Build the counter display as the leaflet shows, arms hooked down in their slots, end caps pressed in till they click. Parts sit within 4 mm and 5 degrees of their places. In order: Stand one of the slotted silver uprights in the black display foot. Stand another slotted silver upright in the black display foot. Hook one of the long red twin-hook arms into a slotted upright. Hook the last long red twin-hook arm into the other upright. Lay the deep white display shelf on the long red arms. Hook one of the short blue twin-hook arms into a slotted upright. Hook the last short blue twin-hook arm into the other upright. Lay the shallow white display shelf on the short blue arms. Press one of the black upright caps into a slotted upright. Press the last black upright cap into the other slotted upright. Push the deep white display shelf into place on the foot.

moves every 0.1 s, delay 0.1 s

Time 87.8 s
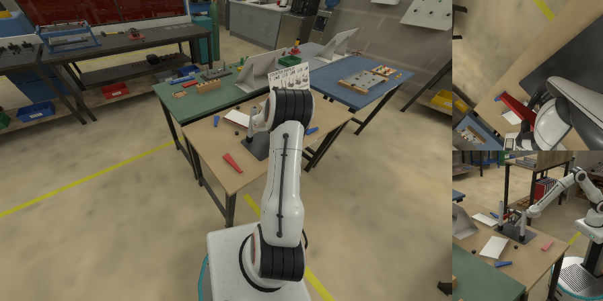C549 R599656442575501566507599491014t525540655i525588657m509564589r486561579l468559572e536553332 E489549

R499498499
R498498498
hold
hold
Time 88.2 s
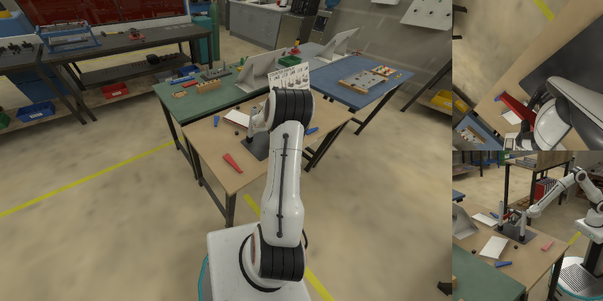C549 R598656442575501566507599491014t525540655i525588657m509564589r486561579l468559572e535552332 E489549

hold
R500499500499500500500
R499499502498500499500
R497500503497501499500
R497500504
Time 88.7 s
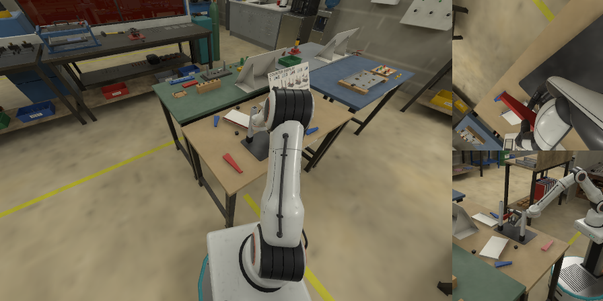C549 R598656442575501566508599489014t525540655i525588657m509564589r486561579l468559572e535553333 E489549

R497499503
R497498503
R497499503
R497499503t499505498
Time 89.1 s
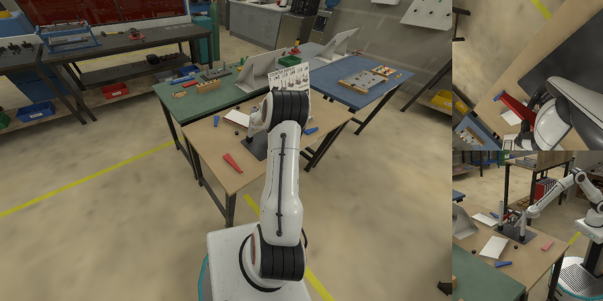C549 R597656444576502565508599487014t525540655i525588657m509564589r486561579l468559572e534555334 E489549

R497498503
R497498503
R497499503
R500499498
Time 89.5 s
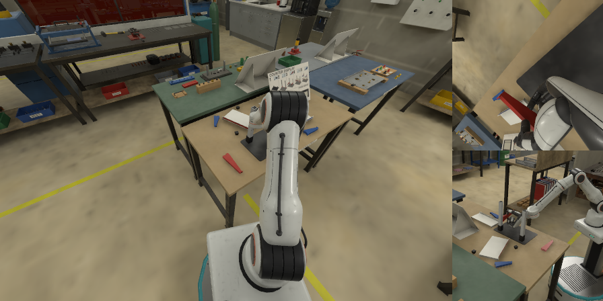C549 R596657445576502565508599487015t524540654i525589657m509564589r486561579l468559572e534555335 E489549

hold
hold
hold
hold
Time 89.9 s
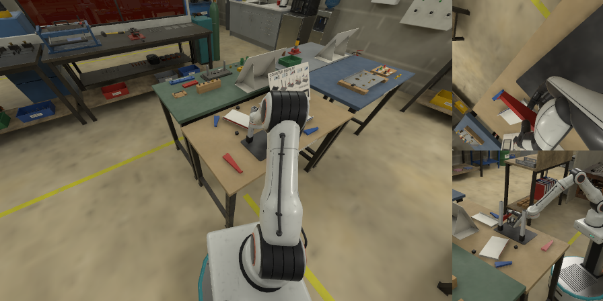C549 R596657445576502565508599488015t523540654i525589657m509564589r486561579l468559572e534555334 E489549

hold
hold
hold
hold
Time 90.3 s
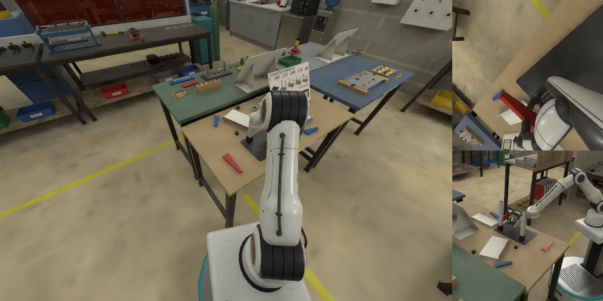C549 R596657445576502565508599487015t523540654i525589657m509564589r486561579l468559572e534555334 E489549

R500498500
R500498501500498502500
R499498502500497502500
R498498502
R498499502
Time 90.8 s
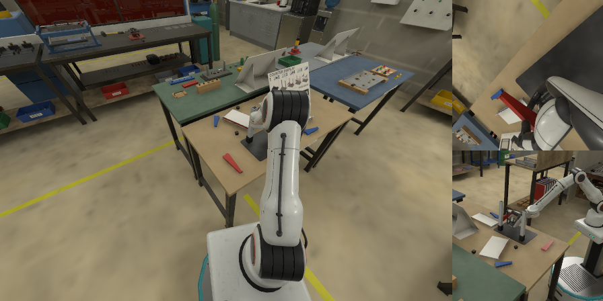C549 R595656446574503567507599488015t523540654i525589657m509564589r486561579l468559572e535554334 E489549

R499500501499500499500
R500501500
R500502500499500499500
R500503499
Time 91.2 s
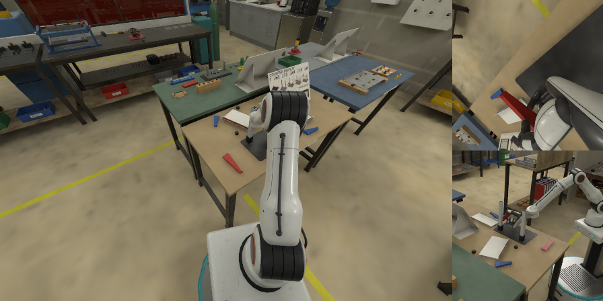C549 R595657447574503567508599487015t524540654i525589657m509564589r486561579l468559572e535555335 E489549

R499503498
R500503498501500501500
R500503498503500502500
R501502498503500503500
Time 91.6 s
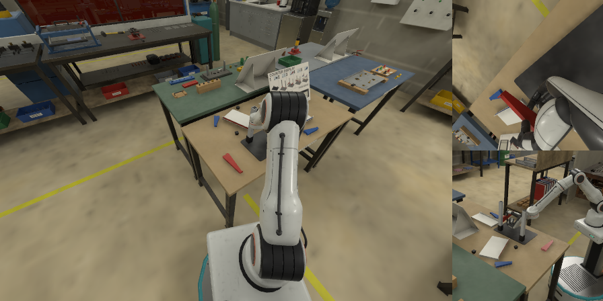C549 R595659446574503567507599488015t524540654i525589657m509564589r486561579l468559572e535556335 E489549

R501501499503500503500t501506499i501493497
R500500499
R500500499
hold
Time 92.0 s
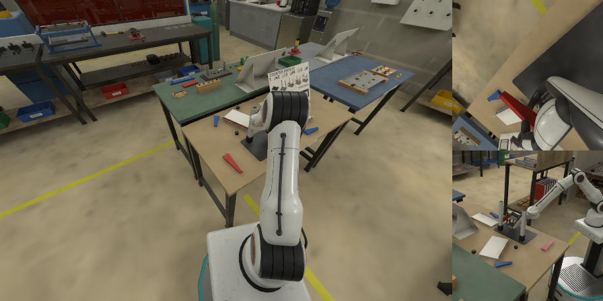C549 R596660446574503567504600491015t524540655i525589657m509564589r486561579l468559572e535555335 E489549

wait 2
R500499499501500500500t500503499i500497498
Rt500501500i500499500
Rt500499500i500501500
Rt500498500i500502500
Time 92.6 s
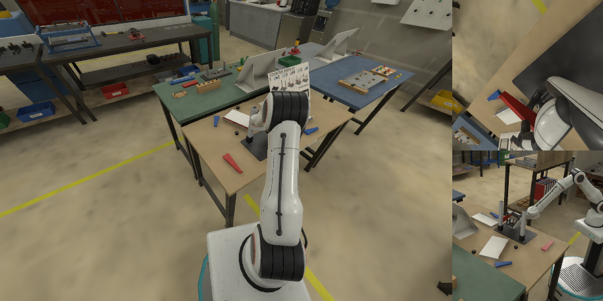C549 R596660446574503567504600492016t524539655i525590657m509564589r486561579l468559572e535555335 E489549

Rt500498500i500502500
Rt500497500i500502500
Rt499493500i499510499m500498506r500498505l501498504
Rt500495499i499509499m500497510
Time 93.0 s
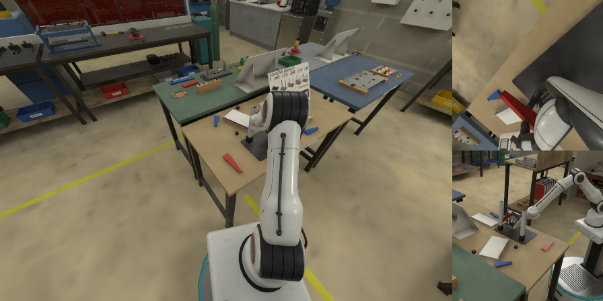C549 R596660446574503567504600492022t524535655i524595657m509564590r486560581l468559573e535555335 E489549

Rt500498500i499505500m500497511r500497509l501497508
Rm500500509r500499506l500499505
Rm500501506r500500505l500500504
Rm500501504r500500503l501500502
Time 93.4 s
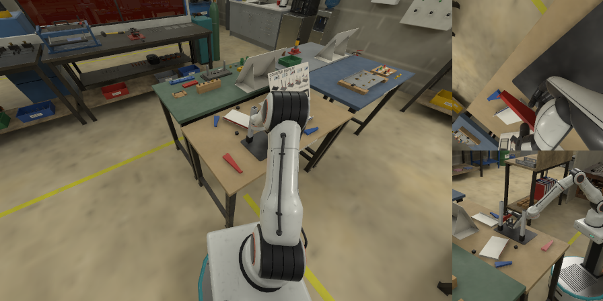C549 R596660446574503567504600492026t524533655i523600657m509562603r486558589l469556581e535555335 E489549

Rr500500503l501500502
Rr500500503l501500502
Rr500499502l501500502
R498499497t500501500i500499500
R496499495l500499501
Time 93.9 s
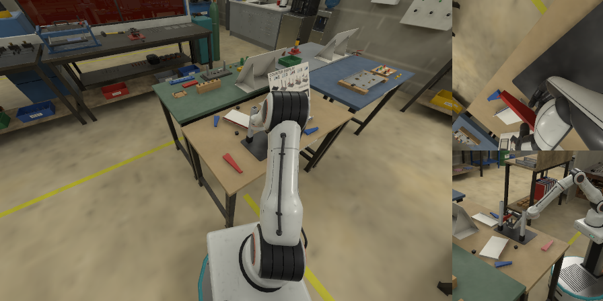C549 R595660446574503567504600492026t524533655i523599657m509562605r486557593l470556584e535555334 E489549

R491499491
R486498486500499501500
R481497479501498504500
R478496475502498507500
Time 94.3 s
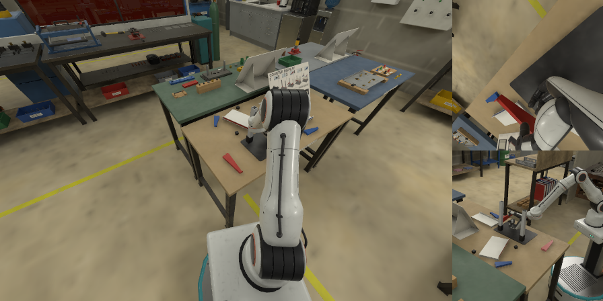C549 R589660440573504568501600492025t524534655i523599657m509562605r486557593l469555584e533551330 E489549

R476496472502497510500
R474497471503496514500
R473497470503495517500
R473497473503495518500
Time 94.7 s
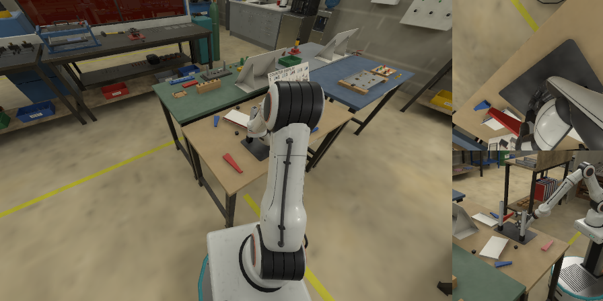C549 R577659428567515573482598496025t524534655i523599657m509562605r486557593l469555584e532540317 E489549

R473497476503495518500
R472498477502496519500
R471498477501496519500
R471498478500496519500
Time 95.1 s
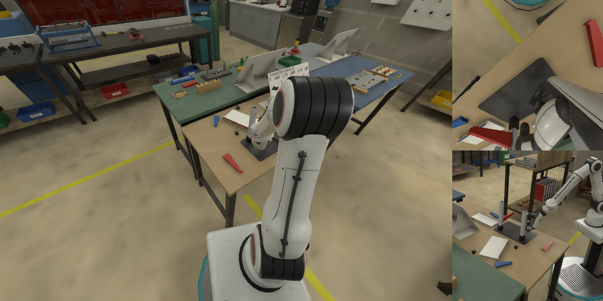C549 R564659419556529577456590498025t524534655i523599657m509562605r486557593l469555584e532533304 E489549

R472498479499496519500
R473498481498497519500
R473499483496497519500
R473499484493497518500
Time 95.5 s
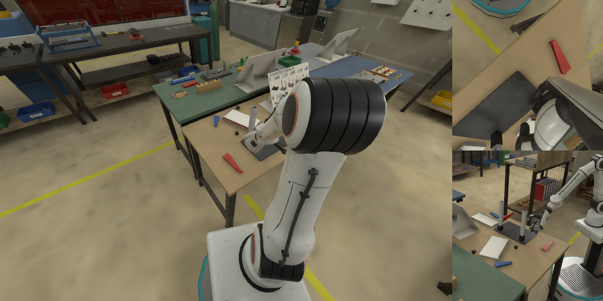C549 R550659411543545579433574494025t524534655i523599657m509562605r486557593l469555584e532529294 E489549

R475500484491497517500
R476500486490497517500
R475500489489497516500
R475499491488497515500
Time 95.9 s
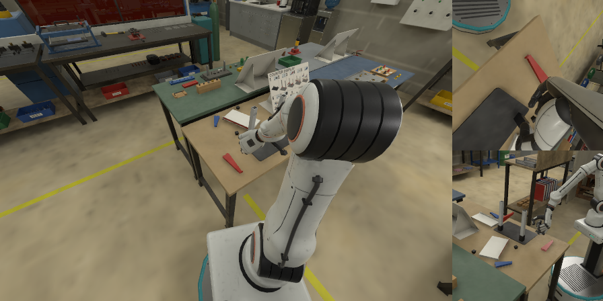C549 R538660404526564572418554482025t524534655i523599657m509562605r486557593l469555584e533529293 E489549

R475500493487496514500
R476501496486496513500
R476502498485496511500
R476502498484495510500
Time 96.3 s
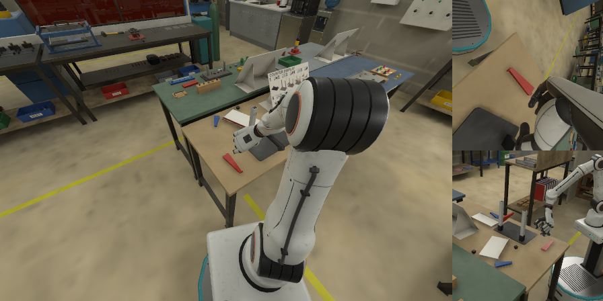C549 R526661401509581558411533469025t524534655i523599657m509562605r486557593l469555584e534531299 E489549

R476502499483494508500
R475503500483494507500
R474505500483494505500
R473506500483494504500
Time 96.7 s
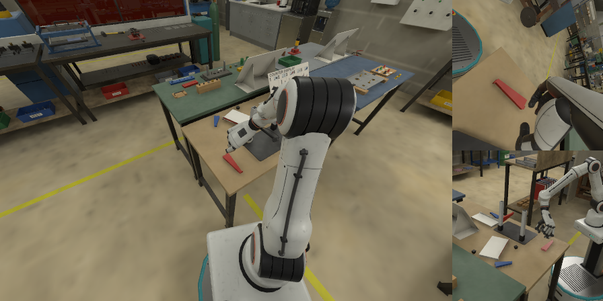C549 R514663400497593537412514455025t524534655i523599657m509562605r486557593l469555584e534537312 E489549

R475506500484494503500
R478506500487495501500
R482505500490496501500
R487503499493497501500
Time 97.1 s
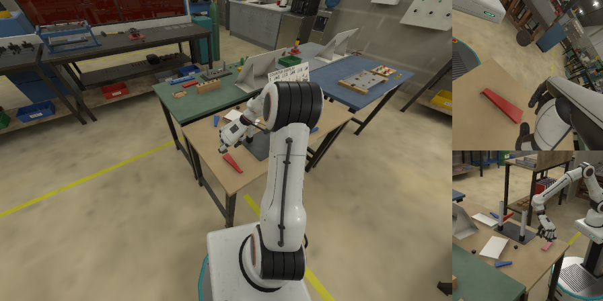C549 R505666399493598517415503447025t524534655i523599657m509562605r486557593l469555584e531545324 E489549

R493501499496498500500
hold
hold
R500499499500500501500
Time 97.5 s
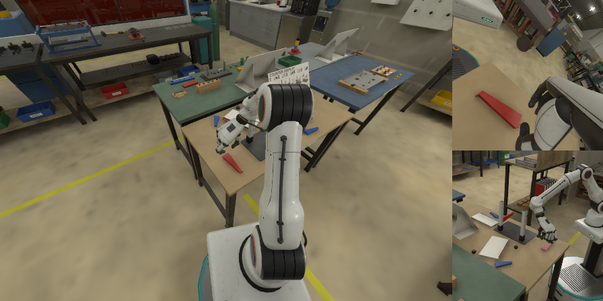C549 R503666399493599513416501446025t524534655i523599657m509562605r486557593l469555584e530547326 E489549

hold
hold
R502503497
R504507494
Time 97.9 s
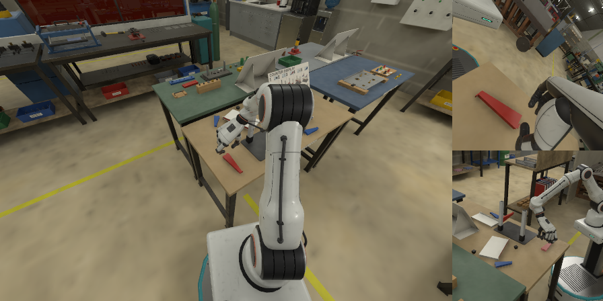C549 R503667398492599513416500445025t524534655i523599657m509562605r486557593l469555584e530547326 E489549

R506513490
R508517486
R509519484499500501500
R509518484
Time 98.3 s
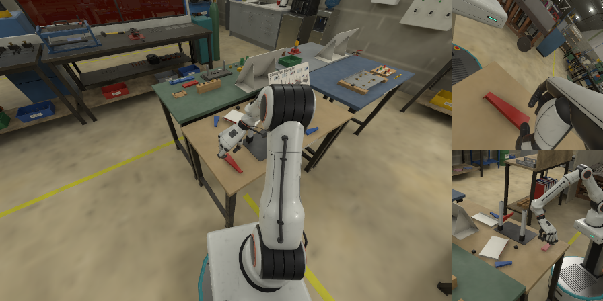C549 R506674393491599512416499446025t524534655i523599657m509562605r486557593l469555584e532547326 E489549

R507514487
R504509491
hold
hold
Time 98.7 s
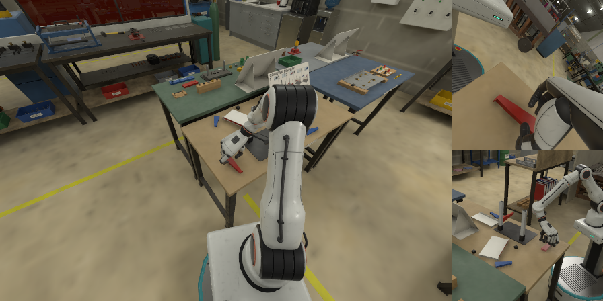C549 R507679389491599512416499446025t524534655i523599657m509562605r486557593l469555584e533547327 E489549

R501499499
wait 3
R500500500
R500502500
R500504499
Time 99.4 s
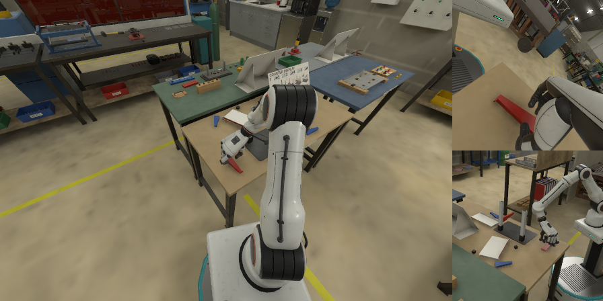C549 R508679389491599512416499446025t524534655i523599657m509562605r486557593l469555584e533548327 E489549

R500504499
R501504499
R501503499
R500503499
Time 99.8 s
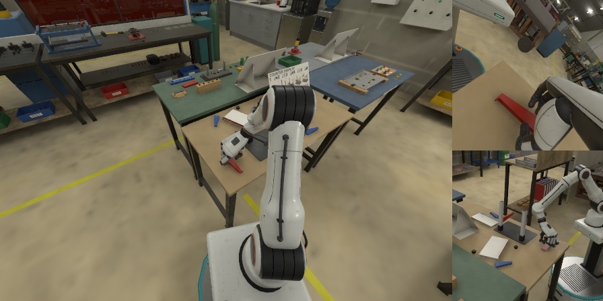C549 R508681389491599512416499445025t524534655i523599657m509562605r486557593l469555584e533548328 E489549

R500503499
R500503499
R500503499
R500503499
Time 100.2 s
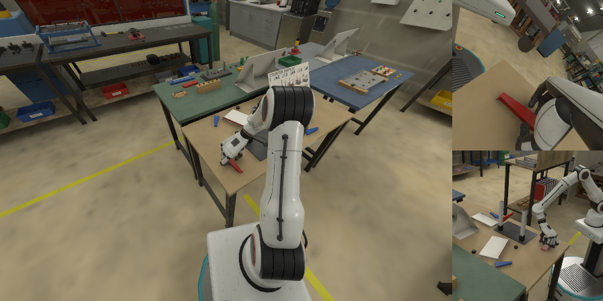C549 R508683389491599512416499446025t524534655i523599657m509562605r486557593l469555584e533549329 E489549

R501503500
R501503500
R500503499
R500499499
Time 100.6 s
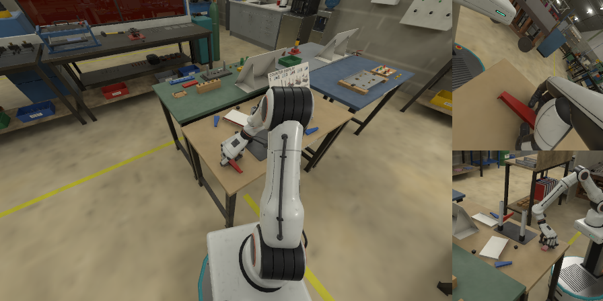C549 R508684389491599512416499446025t524534655i524598656m509562605r486557593l469555584e533550330 E489549

hold
Ri500501500
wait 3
Rt500504499i500498500
Rt501506500i501492501
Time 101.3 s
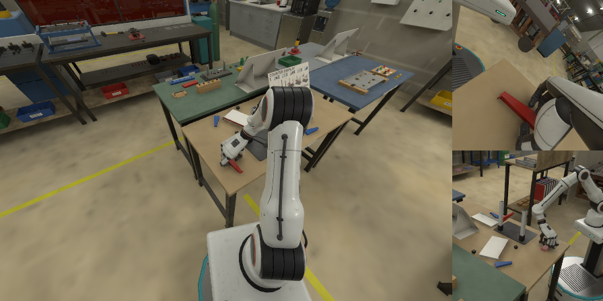C549 R508684389491599512416499446024t524535655i524599656m509562605r486557593l469555584e533550329 E489549

Ri501490500
Rt500503500i500495500
Ri500499500
Rt500499499i501497499
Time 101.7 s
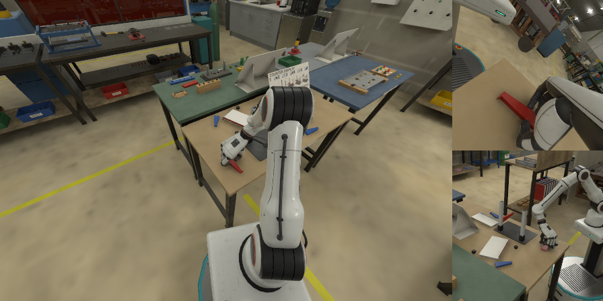C549 R508684389491599512416499446015t524540655i524591657m509562605r486557593l469555584e533550329 E489549

Rt500505498i501491497m500500497r500501497l501501497
Rt501511496i502486494m500499495r500500496l501501496
Rt501513495i502487494r500500496
Rt502515495i503486494m500500495r500500496l501501496
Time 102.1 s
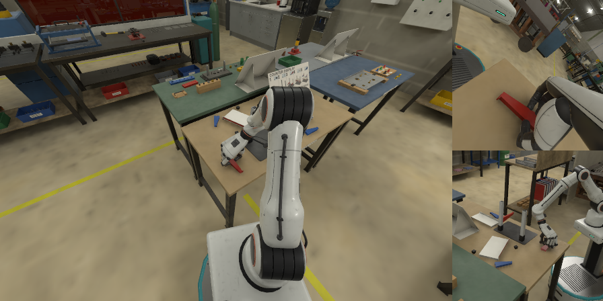C549 R508684389491599512416499446013t524540654i525588655m509561601r486557590l470556581e533550329 E489549

R501499499500499500500t501511497i502490497m500500495r500500496
Rt501507498i501494498m500500496r500501496l501501497
Rt501505499i500495499m500500496r500501496l500501497
Rt501504499i500496499m500500496r500501496l500501497
